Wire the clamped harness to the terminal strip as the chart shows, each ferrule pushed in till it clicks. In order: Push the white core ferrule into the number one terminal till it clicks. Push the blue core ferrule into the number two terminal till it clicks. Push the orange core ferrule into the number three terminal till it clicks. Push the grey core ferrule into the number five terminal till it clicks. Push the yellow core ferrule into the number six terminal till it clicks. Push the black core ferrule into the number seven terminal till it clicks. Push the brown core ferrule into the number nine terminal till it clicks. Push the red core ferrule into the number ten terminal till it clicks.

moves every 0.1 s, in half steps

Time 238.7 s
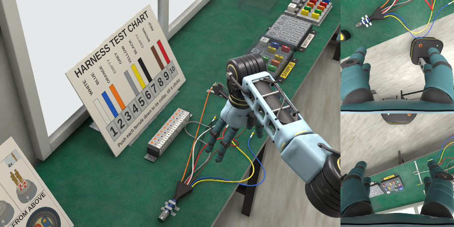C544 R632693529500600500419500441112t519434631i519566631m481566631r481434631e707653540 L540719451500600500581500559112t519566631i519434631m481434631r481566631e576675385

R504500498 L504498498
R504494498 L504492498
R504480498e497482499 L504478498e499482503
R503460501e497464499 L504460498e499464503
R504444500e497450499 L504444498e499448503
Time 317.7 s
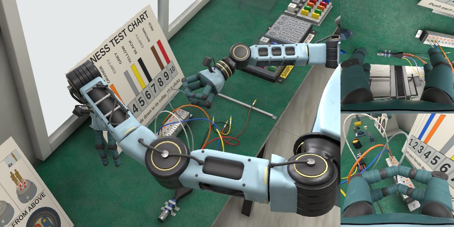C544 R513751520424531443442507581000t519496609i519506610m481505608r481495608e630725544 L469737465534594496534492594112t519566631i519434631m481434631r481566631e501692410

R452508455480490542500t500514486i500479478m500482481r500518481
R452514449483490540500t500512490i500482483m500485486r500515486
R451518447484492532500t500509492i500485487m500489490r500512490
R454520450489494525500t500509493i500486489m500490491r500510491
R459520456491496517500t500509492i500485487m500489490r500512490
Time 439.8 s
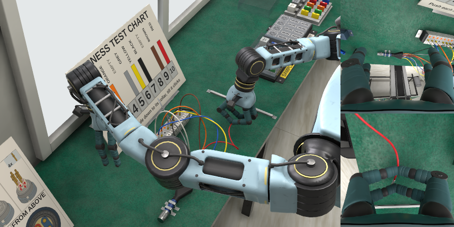C544 R552768516488598486415497553000t519496610i519506610m481503606r481495608e630717549 L469737465534594496534492594112t519566631i519434631m481434631r481566631e501692410

hold
R501498499499500501500
hold
hold
R501498499
hold
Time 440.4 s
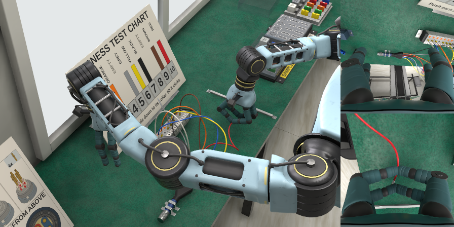C544 R552768516488598485415497553000t519496610i519506610m481503606r481495608e630717549 L469737465534594496534492594112t519566631i519434631m481434631r481566631e501692410

hold
R494516506509492494500
R489532511516484487500
R484546515523478483500
R482550515526478483500
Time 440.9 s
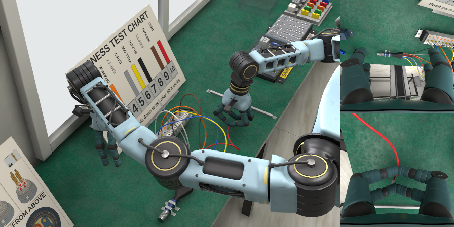C544 R550773518495600492411499546000t519496610i519506610m481503606r481495608e626719548 L469737465534594496534492594112t519566631i519434631m481434631r481566631e501692410

R486548511521482487500r500520476
R493542507
R500530503
hold
R501506499
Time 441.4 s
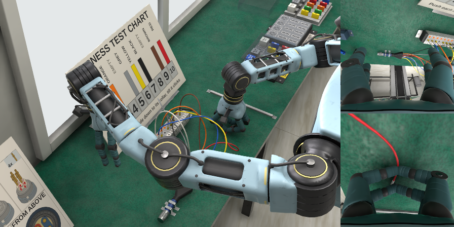C544 R549780519500600500408500540000t519496610i519506610m481503606r481495608e620722546 L469737465534594496534492594112t519566631i519434631m481434631r481566631e501692410

hold
hold
hold
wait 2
R503498500501500499500t500513485i500480477m500486485r500517481
Rt500501494i500493490m500498496r500505493
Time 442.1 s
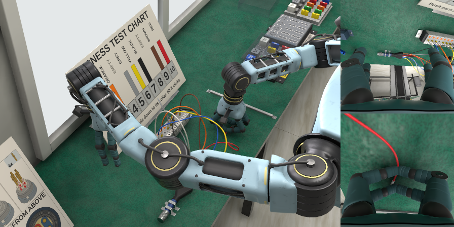C544 R548780519500600500408500540000t519496610i519506610m481503606r481495608e620722546 L469737465534594496534492594112t519566631i519434631m481434631r481566631e501692410

R501496499t500489498i500508498m500511502r500491499
R501494499t500487500i500513500m500514504r500488501
R500490500499500501500t500489502i500513502m500512504
R503476506491504506500i500507501
R506462514482510510500
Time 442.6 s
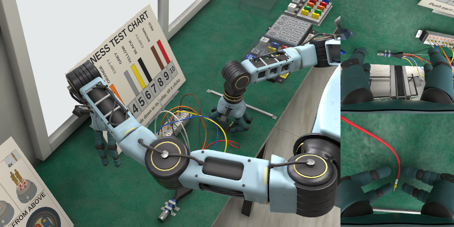C544 R548779519499600499409500540019t519482609i519518609m481517609r481483609e621721546 L469737465534594496534492594112t519566631i519434631m481434631r481566631e501692410

R511456523472514514500
R513460530467516515500
R510472524473512513500
hold
R501492504
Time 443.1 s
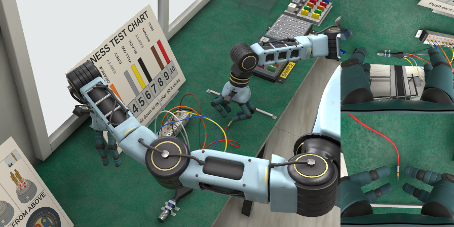C544 R550772523491598483412500548020t519482609i519518609m481518609r481482609e630717549 L469737465534594496534492594112t519566631i519434631m481434631r481566631e501692410

R500496500499502501500
hold
R501498499
hold
R500506494506496497500t500505500i500495500m500495500r500505500
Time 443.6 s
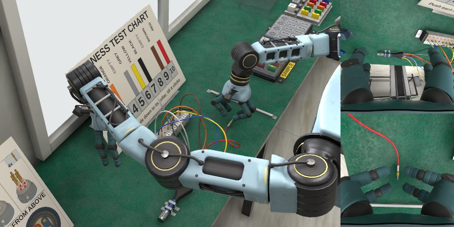C544 R550771524489598481413500549020t519482609i519518609m481518609r481482609e631716549 L469737465534594496534492594112t519566631i519434631m481434631r481566631e501692410

R496516487516490493500
R493526482524486487500t500505500
R493532479528486486500t500504498i500494497m500494497r500506497
R492534480523488489500t500501500i500499500m500499500r500501500
R493534482516492493500i500500501
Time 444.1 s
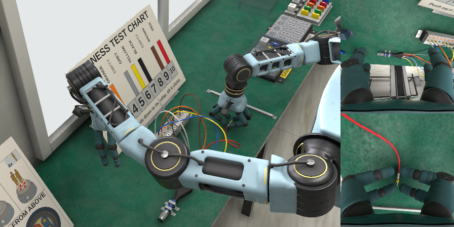C544 R549777521497600494409500542007t519488608i519511608m481511608r481489608e623720547 L469737465534594496534492594112t519566631i519434631m481434631r481566631e501692410

R494532486
R497528489
R500522492
hold
hold
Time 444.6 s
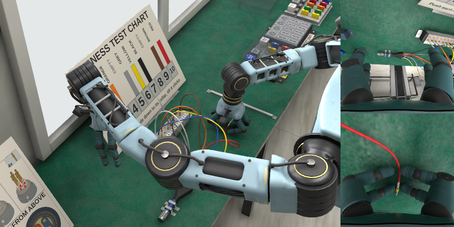C544 R548782519499600498408500540008t519488609i519512609m481512608r481488608e621722545 L469737465534594496534492594112t519566631i519434631m481434631r481566631e501692410

R500506497m500501501r500499501
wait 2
Rt500505500i500495500m500496501r500504501
hold
Rt500505500m500496501
Rt500505500i500495500m500496501r500504501
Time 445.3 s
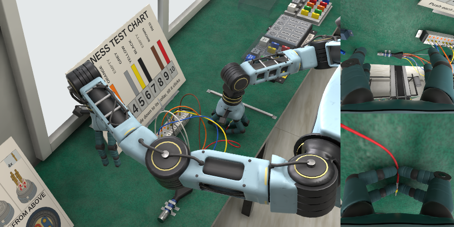C544 R547782519499600498408500540000t519492609i519508609m481509608r481491608e620723545 L469737465534594496534492594112t519566631i519434631m481434631r481566631e501692410

Rt500505500m500496501r500504501
Rt500505500i500495500m500496501r500502501
Rt500505500m500501501r500498501
Rt500503497i500495496m500496497r500504497
Rt500504497r500505497
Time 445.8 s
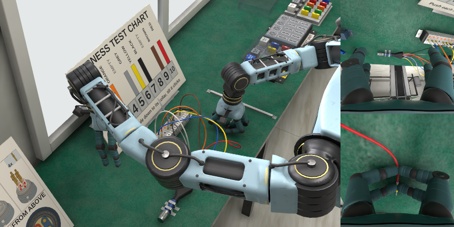C544 R548781519499600498408500540000t519495610i519508610m481507609r481492609e620723545 L469737465534594496534492594112t519566631i519434631m481434631r481566631e501692410

hold
hold
hold
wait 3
R503502500
R501496499499500501500
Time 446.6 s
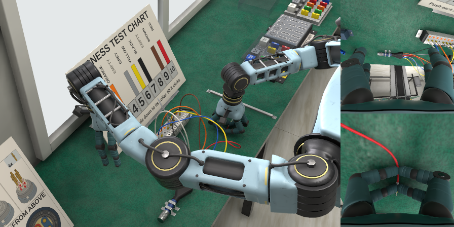C544 R548782519499600498408500540000t519495609i519508609m481506608r481494608e620723545 L469737465534594496534492594112t519566631i519434631m481434631r481566631e501692410

R500474497491502506500i500494497
R496448493484504510500
R496428490479506515500m500496498
R494424489479506515500t500504497i500493496r500504498
R497444492484504513500i500492495m500495497r500505497
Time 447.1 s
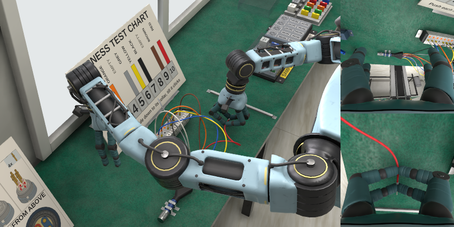C544 R546771517491599487410497543000t519495610i519508610m481506608r481494608e624720547 L469737465534594496534492594112t519566631i519434631m481434631r481566631e501692410

R499468496t500505496m500494496r500506496
Ri500492494
Rt500506495i500491493m500493495r500507495
hold
Ri500490493m500492494r500508494
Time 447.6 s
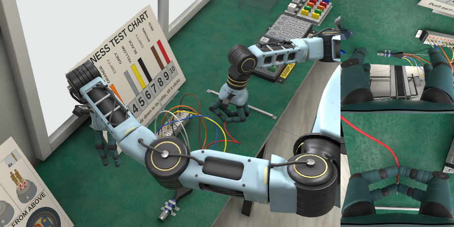C544 R546768517489598484410496543000t519495610i519507609m481505608r481494608e626719548 L469737465534594496534492594112t519566631i519434631m481434631r481566631e501692410

R496494501493502504500t500507494i500489492
R483484508482506513500m500491493r500509493e514490506
R472476514470508521500i500488491e524486507
R467470518465510527500t500508493m500490492r500510492
R465468521462512530500i500487490m500489491
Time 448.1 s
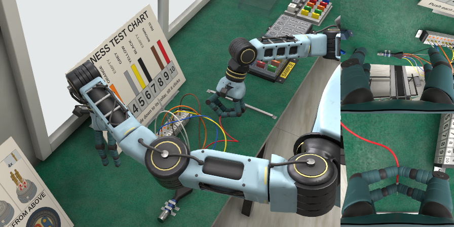C544 R541765519477593470413494548000t519495609i519507609m481505608r481495608e629717549 L469737465534594496534492594112t519566631i519434631m481434631r481566631e501691410

R465466521462512530500r500511491
R465468521462512530500t500509492i500487489m500488490r500512490
R465468521460512531500i500486488
R465470521460512531500m500488489r500513489
R465474521460512531500t500510491i500485487m500487489r500513488
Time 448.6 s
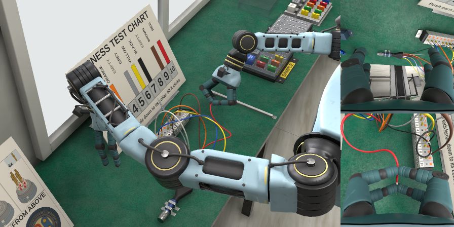C544 R534758523459577451418492556000t519495609i519507609m481505608r481494609e634717548 L469737465534594496534492594112t519566631i519434631m481434631r481566631e501691410

R463478520462512530500m500487488r500514488
R465480518462512530500i500484486m500486488r500514487
R465484518462512530500t500511490m500486487r500515486
R466488517462512530500i500483485
R466492517462512530500i500483484m500485486r500515485
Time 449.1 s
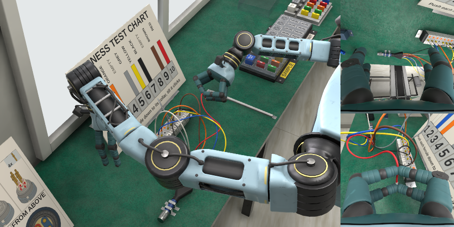C544 R526754527440548436425493565000t519495609i519506609m481504608r481495609e634723544 L469737465534594496534492594112t519566631i519434631m481434631r481566631e501691410

R466494517462512530500
R466498517462512530500t500512489r500516484
R465498515462512530500i500482483m500484485
R462502510460512528500i500482482m500484484r500517483
R456506501462512527500t500513488
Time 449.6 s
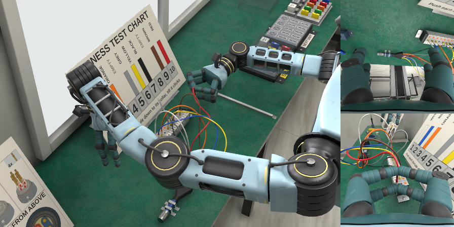C544 R518753530428516432431497572000t519496609i519506609m481504608r481495609e628732537 L469737465534594496534492594112t519566631i519434631m481434631r481566631e501691410

R453512490467510524500i500481481m500483483r500517482
R453518476476508518500t500512489i500483483m500485485r500516484
R463518472486506511500t500510491i500484486m500487488r500514487
R477510477t500509492i500486488m500488490r500512489
Rt500507494i500489491m500491493r500510492
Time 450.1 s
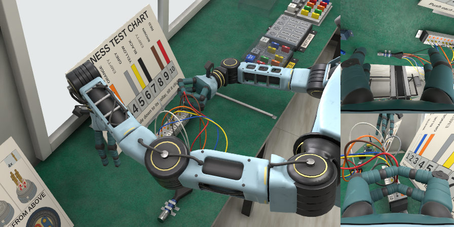C544 R510756526425500434434500575000t519495609i519506609m481504608r481494609e618738529 L469737465534594496534492594112t519566631i519434631m481434631r481566631e501691410

R499500496t500506496i500492494m500494495r500507494
Rt500504498i500495497m500497498r500504497
Rt500503498r500503498
hold
hold
R499504499501500501500
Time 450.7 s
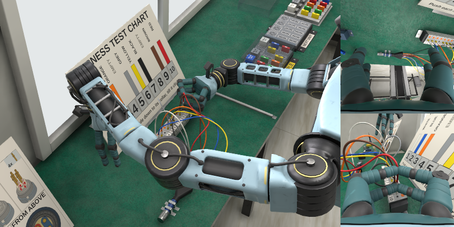C544 R510756526424500434434501576000t519495610i519507610m481505608r481495609e618738528 L469737465534594496534492594112t519566631i519434631m481434631r481566631e501691410

R497508500501500504500
R497510500
R499510499
R501510499501500501500
R504510499
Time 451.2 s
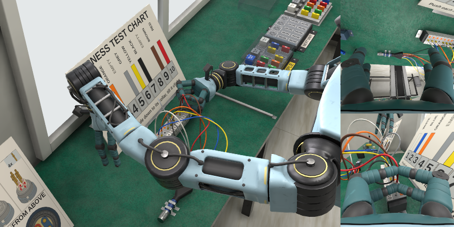C544 R509758527425499434434499575000t519495610i519507610m481505608r481495609e616738528 L469737465534594496534492594112t519566631i519434631m481434631r481566631e501691410

R504508499
hold
hold
hold
R503506497
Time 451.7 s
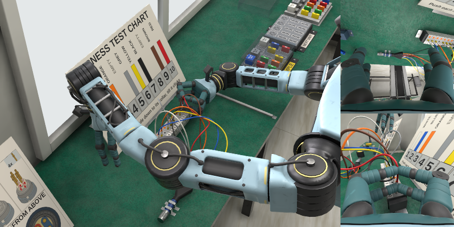C544 R510759527425499434434498576000t519495610i519507610m481505608r481494609e616738527 L469737465534594496534492594112t519566631i519434631m481434631r481566631e501691410

R503514497500498497500
R503522497
R501524499
R501520499t500504497r500504497
R501520499500500497500i500494495m500496497
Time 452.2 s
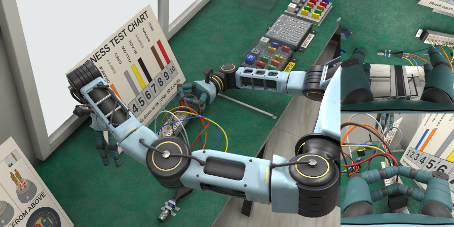C544 R510761526425499434434498575000t519495610i519507610m481505608r481494609e614738527 L469737465534594496534492594112t519566631i519434631m481434631r481566631e501691410

Rt500505496i500493495m500495497r500505496
hold
Rt500506496i500492494m500494496r500506495
Rt500506495m500494495
Ri500491493m500493495r500507494
R503520500499500499500t500507495i500490493r500508494
R503522500t500507494i500490492m500492494r500509493
Ri500489492
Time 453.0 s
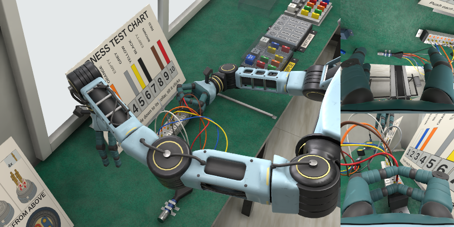C544 R510761526425500434434499575000t519495610i519507610m481505608r481494609e614738527 L469737465534594496534492594112t519566631i519434631m481434631r481566631e501691411

Rt500508494i500489491m500491493r500510492
Rt500508493i500488490m500490492
Rr500511491
Ri500487489m500489491
Rt500509493r500512490
R503516500t500509492i500486488m500488490r500512489
R503510500t500510492r500513489
R503502500t500510491i500485487m500487489r500513488
R503498500r500514488
R503496500t500511491i500485486m500486488r500514487
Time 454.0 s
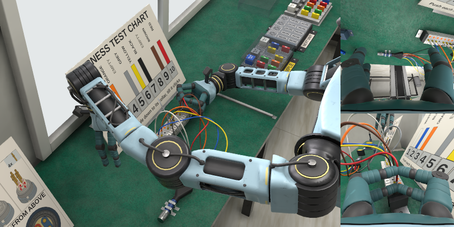C544 R510761526425500434434500575000t519495609i519506609m481505608r481494609e615738527 L469737465534594496534492594112t519566631i519434631m481434631r481566631e501691410

Rt500511490i500484485m500486487r500515486
hold
Ri500483484m500485486r500516485
Rt500512489m500485485r500516484
Ri500482483m500484485r500517484
Rt500510490i500485485m500487487r500514486
R501498499t500498496i500497494m500499495r500502494
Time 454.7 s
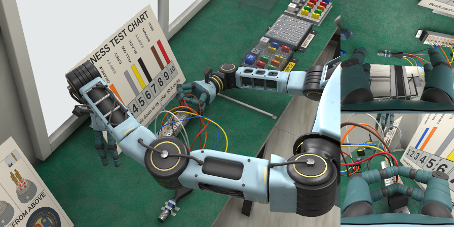C544 R510761526425500434434500575000t519495609i519506609m481504608r481494609e615738527 L469737465534594496534492594112t519566631i519434631m481434631r481566631e501691410

Rt500485500i500513500m500515501r500486500
R503500500t500482501i500519501m500521502r500481501
R506500500t500483502m500519503r500481503
R507500499t500491501r500490501
R513500499t500497500
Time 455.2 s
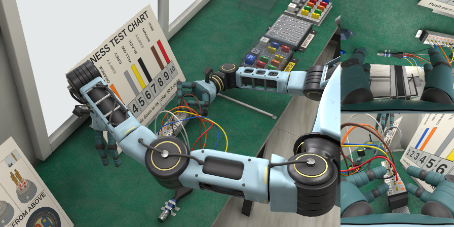C544 R510761527425500434434500575032t519475610i519524609m481524610r481476610e615738527 L469737465534594496534492594112t519566631i519434631m481434631r481566631e501691410

R520500500e517500509
R534500500
R551498503
R564492507
R572484519
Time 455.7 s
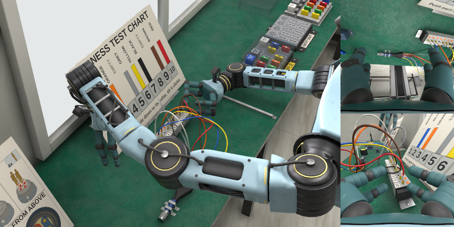C544 R517761527425500434434500575034t519475609i519525610m481526610r481475610e624739529 L469737465534594496534492594112t519566631i519434631m481434631r481566631e501692410

R569472536
R561458553
R553446565
R548440574
R548436577
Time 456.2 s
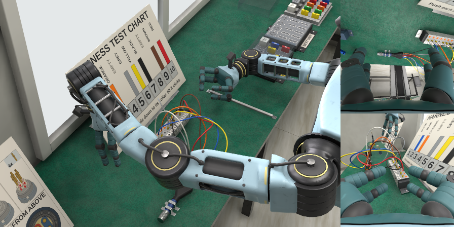C544 R529753538425500434434500575034t519475609i519525610m481526610r481475610e633735533 L469737465534594496534492594112t519566631i519434631m481434631r481566631e501692410

R546436578e515464538
R539446562
R525464540
hold
hold
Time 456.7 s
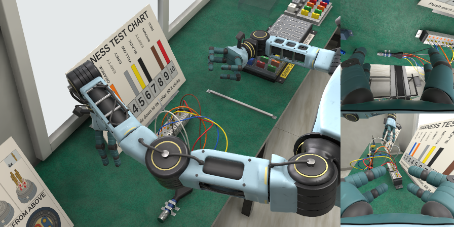C544 R536743550425500434434500575034t519475609i519525610m481526610r481475610e636730539 L469737465534594496534492594112t519566631i519434631m481434631r481566631e501692410

hold
hold
hold
hold
hold
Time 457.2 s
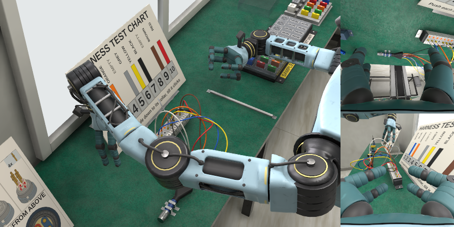C544 R536743550425500434434500575034t519475609i519525610m481526610r481475610e636730539 L469737465534594496534492594112t519566631i519434631m481434631r481566631e501692410

R501498496
hold
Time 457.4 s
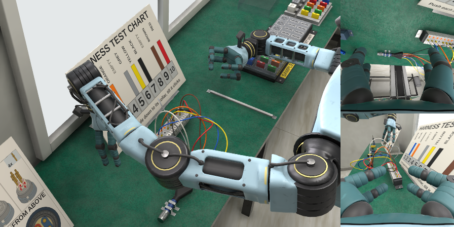C544 R536743550425500434434500575034t519475609i519525610m481526610r481475610e636730539 L469737465534594496534492594112t519566631i519434631m481434631r481566631e501692410

hold
hold
hold
hold
R500498497
done
